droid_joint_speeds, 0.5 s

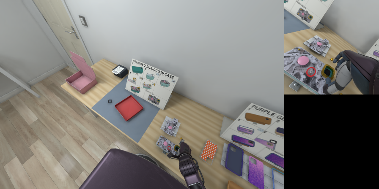R joints -10 31 -42 111 -12 -53 60, 324 -87 59, 1 14 -99, 100 0 1, 31, tips 12 10 91, 13 69 91, 6 36 62, -8 34 55, -18 32 50. Torso joints 858. Base. Camera 111 39 771, 49 34 -80, 56 -83 0

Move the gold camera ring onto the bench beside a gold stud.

[0.01, -0.04, 0.00, -0.14, -0.03, 0.10, 0.01, 0.62, 0.000, 0.000, 0.000, 0.000, 0.000, 0.000, 0.000, 0.000, 0.000, 0.000, 0.000, 0.000, 0.000, 0.000, 0.000, 0.000, 0.000, 0.000, 0.000]
